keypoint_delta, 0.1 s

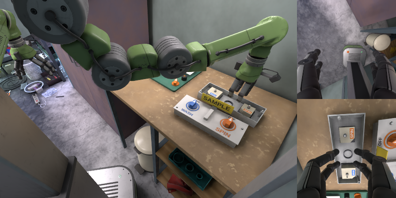R 353 448 469, 1 100 0, -74 1 -67, 37, tips 18 -25 147, 18 27 146, -18 25 147, -18 -25 146. L -588 417 645, 0 100 0, 99 0 13, 126, tips 18 74 147, 18 -74 147, -18 -74 147, -18 74 147. Base. Camera 524, -4 70 72, 100 5 0

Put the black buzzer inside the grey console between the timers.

R460495547489500494507499508t500506498i500490497m500490497r500509497 L500500500500500501500501501 B500500500
